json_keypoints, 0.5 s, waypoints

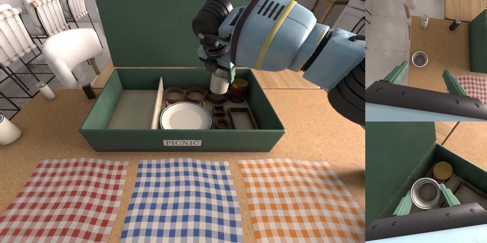R 710 -134 107, 36 -32 -88, -67 -74 -1, 65. L 486 533 183, 46 -10 -88, -18 -98 2, 88. Base. Head 0 48. Camera 241 0 391, 67 0 -74, 0 -100 0
{"right": {"points": [667.3, -95.2, 211.8, 739.2, -102.3, 106.9, 681.8, -165.3, 106.5]}, "left": {"points": [431.4, 544.5, 288.8, 476.5, 479.3, 183.6, 495.9, 585.9, 181.6]}, "base": [0.0, 0.0, 0.000], "head": [-0.001, 0.839]}

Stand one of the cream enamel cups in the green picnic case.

{"right": {"points": [667.4, -95.4, 204.7, 735.9, -106.3, 99.8, 685.3, -161.8, 99.4]}, "left": {"points": [431.2, 544.6, 288.7, 476.4, 479.3, 183.6, 495.7, 586.0, 181.6]}, "base": [0.0, -0.2, 0.000]}
